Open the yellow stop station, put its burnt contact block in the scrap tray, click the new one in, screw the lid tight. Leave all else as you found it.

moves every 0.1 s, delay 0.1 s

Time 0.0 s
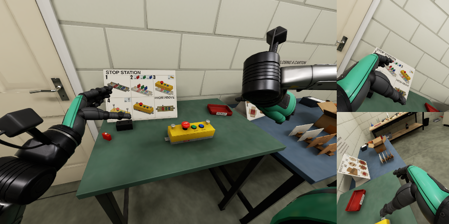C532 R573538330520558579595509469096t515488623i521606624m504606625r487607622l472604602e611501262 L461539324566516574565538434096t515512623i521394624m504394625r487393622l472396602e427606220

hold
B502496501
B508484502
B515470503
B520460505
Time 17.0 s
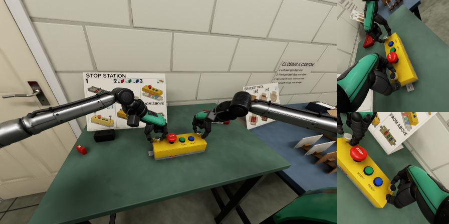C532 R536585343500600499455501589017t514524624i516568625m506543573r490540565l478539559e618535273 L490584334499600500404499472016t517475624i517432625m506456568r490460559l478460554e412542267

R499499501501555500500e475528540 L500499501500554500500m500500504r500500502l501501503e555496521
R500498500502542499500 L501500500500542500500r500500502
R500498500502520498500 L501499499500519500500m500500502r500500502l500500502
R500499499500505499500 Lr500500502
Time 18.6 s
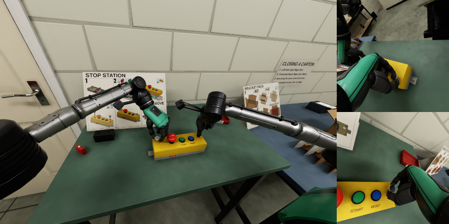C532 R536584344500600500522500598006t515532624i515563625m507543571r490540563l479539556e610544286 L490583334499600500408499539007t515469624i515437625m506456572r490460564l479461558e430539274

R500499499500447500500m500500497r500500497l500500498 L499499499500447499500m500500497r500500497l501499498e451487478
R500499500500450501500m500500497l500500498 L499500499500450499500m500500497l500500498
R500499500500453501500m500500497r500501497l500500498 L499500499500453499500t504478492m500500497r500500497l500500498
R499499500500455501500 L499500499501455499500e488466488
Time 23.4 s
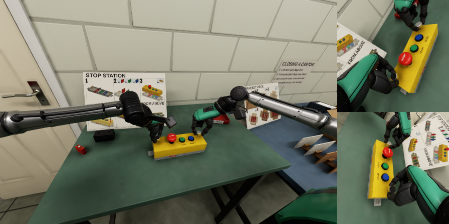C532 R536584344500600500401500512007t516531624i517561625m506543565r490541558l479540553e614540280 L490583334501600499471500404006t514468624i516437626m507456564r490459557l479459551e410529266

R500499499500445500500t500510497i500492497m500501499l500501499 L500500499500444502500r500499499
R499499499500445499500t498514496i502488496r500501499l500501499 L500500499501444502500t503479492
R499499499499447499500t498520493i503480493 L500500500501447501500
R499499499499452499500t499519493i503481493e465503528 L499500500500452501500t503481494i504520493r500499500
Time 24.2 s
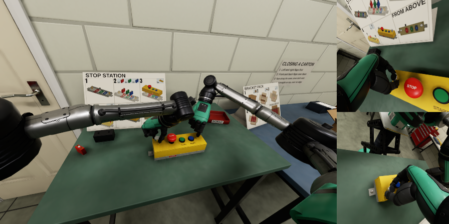C532 R536584344499600500452499412008t521530624i515562625m507545563r490543556l478541551e593549302 L490583334500600500578500437009t514470624i516438625m507455563r490457556l478458551e436529275

R500499500500554499500t500499500i500503500 L499500499500554500500t500502500i500498500e451498485
R501499500500556500500t500497500i499505500 L500499499500556499500t500504500i500496500
R501499499500557500500 L500499498500556499500e456507481
R501499500501557500500t500498500i500503500m500500501r500500501l500499501 L500499499500556499500m500500502r500501502l500501501
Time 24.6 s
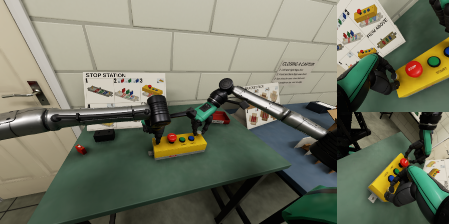C532 R536584344500600500406500466013t520527624i515565625m507545563r490542556l478541551e607545290 L490583334499600499516500401013t515473624i515435625m507455563r490458556l478458551e418529270

R501500500501553501500t497500500m500499505r500498503l500500503 L500499499500553498500m500500506r500501506l500501503e475506486
R500500500501548501500t496500500m500498507r500499506l500499503 L500499500501548498500i500499500m500502507l500502506
R500500500501545501500m500499507l501499506 L500498501501546498500m500501507l501501505
R500500500501545501500m500500502r500500503 L500500501500545499500m500501504r500500502
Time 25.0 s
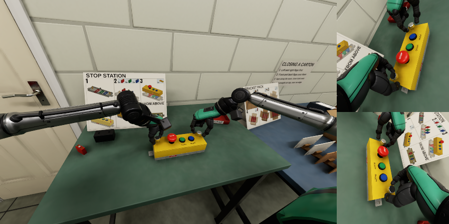C532 R536584344500600500409501542016t518525624i515568625m507543567r490540559l478541553e617537275 L490583334499600500443499418016t515475624i515432625m507456568r490459561l478460553e408532265

R500500500500545500500t499500500m500500502r500500502l501499504 L500499502500545499500r500500502l501501502
R500500499500546500500m500500502r500500502l500500502 L501499501500547499500m500500502r500500502l500501502
R500499500501549500500m500500504 L500500501500549499500r500500502l500500502e530510516
R500499501501552499500m500500502r500500502l500500501 L500500501500552499500r500500502l500500502
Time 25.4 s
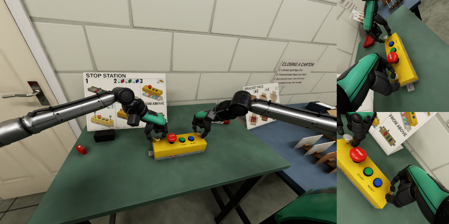C532 R536584344500600499455501589016t516525624i515569625m507543571r490541563l479539558e618535273 L490583334499600500404499472016t515475624i515431625m507457572r490459563l479461557e412542267

R500499501501554499500m500501502r500500502e475525541 L500499501500554500500m499499501e555495521
R500499501501542499500 L501500500500541500500r500501501
R500498500501520499500t499500500 L501499500500519500500
L500499499m500500501
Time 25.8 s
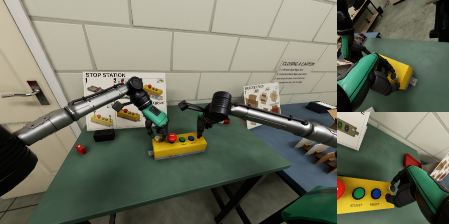C532 R536583344499600501524500597016t516525624i515569625m507543574r490541565l479539559e610543286 L490583334501600500409501541016t515475624i515431625m506457574r490459565l479461559e431541274

hold
Rt500501500
R501500501499504499500t500505500i500495500 L500500500500504501500t500496500i500505500
R501501501499510500500 L500500500500510500500e515493503
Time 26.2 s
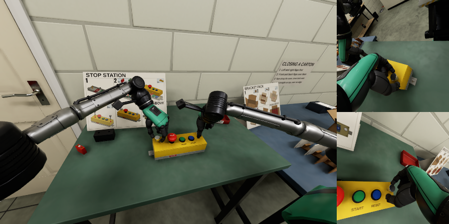C532 R536583344499600501529499596016t515525624i515569625m507544574r490541566l479539559e609544288 L490583334500600500411500545016t515475624i515431625m506457574r490460566l479461559e433540275

R500500500500511500500t500505500i500495500 L501500500500511500500t500496500i500505500
R500500499500507500500t500501500i500499500 Lt500496500i500505500
Rt501507498i501492498m500500499r500500499l500500499 L500500499500503501500t500501500i500502500e505496501
R500500499500501500500t501516495i502483494m500500497r500500497l501500497 Lt501493498i501508497m500500499l500500499e502495501
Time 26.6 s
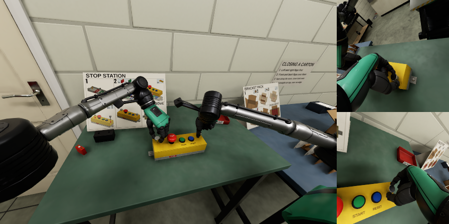C532 R536584344499600500541500591009t515530625i515565626m507544574r490541566l479539559e606546290 L490584334500600500417500556010t515471624i515436626m506457574r490460566l479461559e438539276

R500500500500489499500t502522492i504477491 L499500500500489500500t502484495i503516494m500500497r500500497l501499498
R500499500500470499500m500500497r500500497 L499500500500470500500t502477492i504523491l501500497
R500499499500455500500t502522492i504478492m500500497r500500497l501500498 L499499499501455500500m500500497r500500497l501499497
R500499499500447501500m500500497l500500498 L499499499501447500500m500500497r500500497
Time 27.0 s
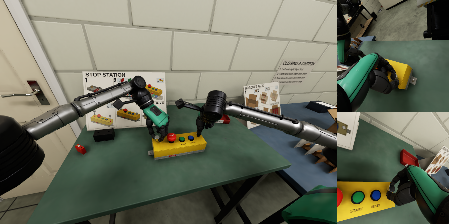C532 R536584344500600500523500597006t515532624i517563625m507544571r490540563l479539557e610543286 L490583334499600500408499539007t515469624i517438625m506457572r490460564l479461557e430538274

R500499499500446501500m500500497r500500497l500500498 L499499499500446499500i502522491m500500497r500500497l500500498
R500499500500450501500i502477491m500500497r499500497l500500498 L499499499500450498500t505479493m500500497r500500497l500500498e465480481
R500499500501453501500 L499500499500453499500m500500497r500500497l500500498
R500499500501456501500t504521492m500500497r500501497l500501498 L499500499500455500500
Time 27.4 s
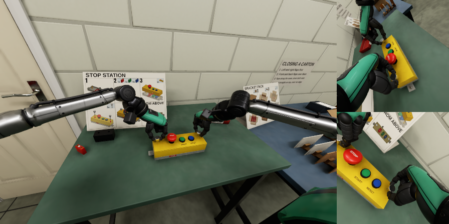C532 R536584344501600499449501586006t514533624i517563625m507544567r490540559l479539554e618535273 L490583334499600500406499466006t513469624i516438625m506456569r490460560l479461555e411534267

R500499500500458501500 L499500498500457500500m500500497r500499498l500499498
R499499500500458501500 L499500498500458500500
R499499500500457501500m500501498r499501499l500501499 L499500498501458500500t505480493m500500497l500499498e510485502
R499499499500456500500 L499500498501457501500m500499498r499499499
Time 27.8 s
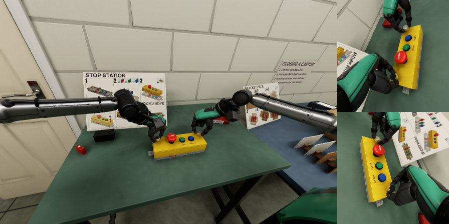C532 R536584344500600500408500539006t516532624i515563625m507544564r490541557l479540552e617537275 L490583334500600499445499416006t514468624i516437625m506456565r491459558l479460552e410520263

R499499499500452500500 L499500499500452500500
R499499499500447500500r500502499l500501499 L499501499500446501500
R499499499500445500500e466517540 L499500499500444501500m500499499r500499499l500499499
R499499499500445500500 L500500499500444501500
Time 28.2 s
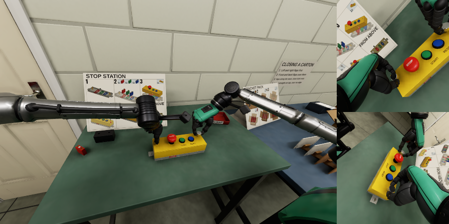C532 R536584344500600500405500470007t516532624i515563625m507545563r490542556l478541551e608545288 L490584334501600500512500401007t517468624i516438625m506455563r490459557l478459551e419518268

R498499499500447499500 L500500499500447501500e542523517
R498499499500453499500t502519494i503483494 L500499499500453501500t501483494i503518493r500499499e535537515
R499499498500477499500t500508498i501494498 L500500499500477501500t500493498i501507498r500499500
R499499498500505499500t499500500i500501500e503496499 L500500499500504501500t501500500i500499500r500501500
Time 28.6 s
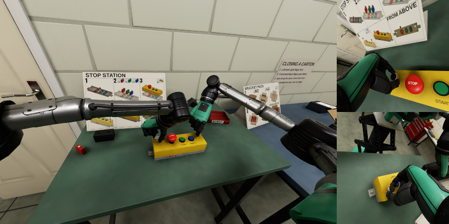C532 R536584344499600500452499412007t517531624i515562625m507545563r490543556l478542551e593549302 L490583334501600500577499437007t517469624i516438625m506455562r490458556l478458550e436525274

R500499498501530498500t499500500i500502500 L500499498501529501500t501501500i500498500r500501501e472505495
R500499499501547499500t500499499i500503500 L500500499500546500500t500502500i500498500
R500500500500555500500i500503500 L499500499500554499500t499502500i500498500
R500500500500557500500t501498499i500504500 L500499499500556499500t499503500i500497500
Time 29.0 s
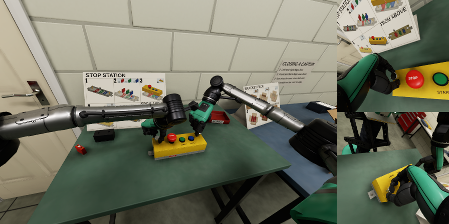C532 R536584344500600501426500433011t515528625i515564625m507545563r490543556l478542551e600547297 L490583334500600500552500415011t518470624i515435625m506455562r490458556l478458550e428528273

R501500500500557500500i500502500 L500499498500556499500i500498500
R501499500501557500500 L500499499500555499500t500503500m500501502r500500501l500501501
R501499500501554501500t500498500i500501500m500499504r500499502l500499501 L500499500501552498500t499502500m500501504r500501502l500502503
R500499499501550501500t500499501m500499506r500497504l501498505 L500499500501549498500
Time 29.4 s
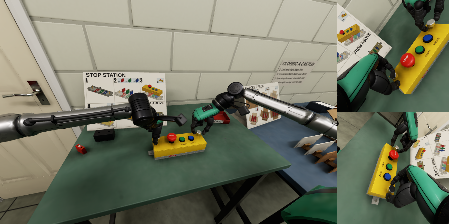C532 R536584344501600500400501509015t516526624i515567625m507545563r490543556l478542551e613540281 L490583334499600499473499404015t517473624i515432625m506455563r490458557l478458551e410533266

R500500499501548501500m499500507r500497505l500498504 L500499501500547499500r500500502
R500500500501547501500i500501501m499500506r500498507l501498504 L500499501500546499500m500500502r500500502l501500502
R500500500501547500500m500500505l501499504 L500499501500547499500m500500502
R500499500501548500500m500499504r500500504l501500504 L500500501500549499500i500499500m500501505r500500502l501501504e524512513
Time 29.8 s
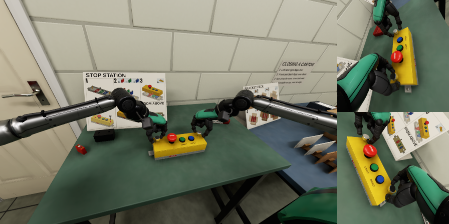C532 R536584344500600500431500572016t515525624i515568625m506544570r490540561l478540555e618535272 L490583334499600500417499444016t516475624i515432625m506456566r490459559l478460554e408540265

R500499501501550500500t499503500i499497500m500500503r500500503l500500503 L500499501499550499500t499499500i500501500m500501507r500501506l500501505
R500499501501553500500t500506500i500494500l500500502 L500499501500552500500t499496500i500504500m500500506e546499520
R499500500501553500500i500493500e474523541 L501500501500553500500e557490520
R499499500501541499500t500505500 L501499500500541500500i500504500
